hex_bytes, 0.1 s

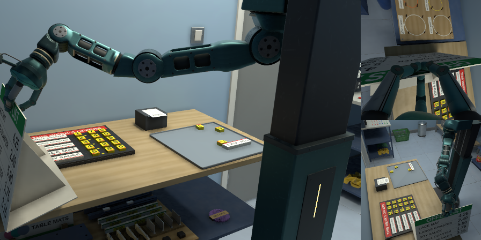R -469 316 984, -56 83 -2, 1 3 100, 0, tips 0 -6 152, 5 3 152, -9 5 151. Base. Camera 1377, 2 32 95, 100 -5 0

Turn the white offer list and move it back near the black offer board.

7F58147847AD800877A788008277BF7D77E57998277E67A4800800800
